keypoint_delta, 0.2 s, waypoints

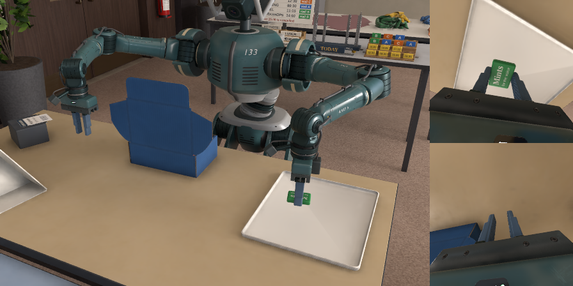R -435 576 1251, -1 100 0, -92 -1 40, 26. L 216 619 924, -1 100 -2, 24 2 97, 44. Base. Camera 709, 0 45 89, 100 1 0

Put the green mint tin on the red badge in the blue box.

R500500500 L466494555489499494512501510 B500500500
